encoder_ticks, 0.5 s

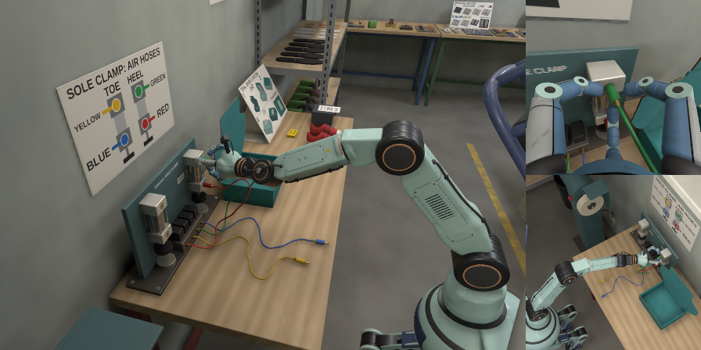R joints 2 25 84 -138 25 -100, 763 -104 234, 93 -32 -18, -37 -83 -42, 32, tips 0 -24 133, 21 12 133, -21 12 133. Torso joints 155. Base. Camera 310 755 810, 24 -80 -55, -96 -29 1
2075,2329,3008,474,2336,912,32,0,-24,133,21,12,133,-21,12,133,155,0,0,2048

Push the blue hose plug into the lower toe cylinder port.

2046,2276,3069,515,2360,878,34,0,-25,133,22,13,133,-21,13,133,155,0,0,2048
